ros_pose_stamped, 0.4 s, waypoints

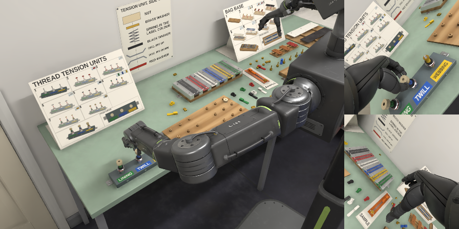R 441 -358 291, 0 0 -100, 100 0 0, 81, tips 13 -10 103, 18 89 104, 3 90 105, -11 90 102, -24 88 86. L 502 424 86, 0 0 -100, -92 38 0, 17, tips 12 -25 105, 20 -54 106, 6 -54 106, -9 -36 47, -18 -35 42. Base. Camera -157 873 933, 54 -53 -65, -72 -69 -4
right_pose: {position: {x: 0.4414, y: -0.3579, z: 0.2911}, orientation: {x: -0.707, y: -0.707, z: 0.000, w: 0.001}}
right_gripper: {position: 0.0806}
right_thumb: {thumb_x: 0.0125, thumb_y: -0.0104, thumb_z: 0.1033}
right_index: {index_x: 0.0177, index_y: 0.0890, index_z: 0.1043}
right_middle: {middle_x: 0.0033, middle_y: 0.0896, middle_z: 0.1053}
right_ring: {ring_x: -0.0105, ring_y: 0.0899, ring_z: 0.1022}
right_little: {little_x: -0.0237, little_y: 0.0878, little_z: 0.0858}
left_pose: {position: {x: 0.5016, y: 0.4245, z: 0.0861}, orientation: {x: -0.557, y: 0.831, z: 0.001, w: 0.001}}
left_gripper: {position: 0.0169}
left_thumb: {thumb_x: 0.0121, thumb_y: -0.0246, thumb_z: 0.1048}
left_index: {index_x: 0.0202, index_y: -0.0542, index_z: 0.1056}
left_middle: {middle_x: 0.0056, middle_y: -0.0540, middle_z: 0.1059}
left_ring: {ring_x: -0.0088, ring_y: -0.0358, ring_z: 0.0467}
left_little: {little_x: -0.0182, little_y: -0.0347, little_z: 0.0425}
base: {forward: 0.0000, left: 0.0000, turn_left: 0.000}

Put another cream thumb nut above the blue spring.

right_pose: {position: {x: 0.4419, y: -0.3577, z: 0.2910}, orientation: {x: -0.707, y: -0.707, z: 0.000, w: 0.001}}
left_pose: {position: {x: 0.5010, y: 0.4241, z: 0.0863}, orientation: {x: -0.555, y: 0.832, z: 0.000, w: 0.001}}
left_gripper: {position: 0.0284}
left_thumb: {thumb_x: 0.0130, thumb_y: -0.0192, thumb_z: 0.1049}
left_index: {index_x: 0.0202, index_y: -0.0596, index_z: 0.1056}
left_middle: {middle_x: 0.0057, middle_y: -0.0605, middle_z: 0.1060}
left_ring: {ring_x: -0.0088, ring_y: -0.0352, ring_z: 0.0493}
left_little: {little_x: -0.0177, little_y: -0.0332, little_z: 0.0456}
base: {forward: 0.0001, left: -0.0001, turn_left: 0.000}
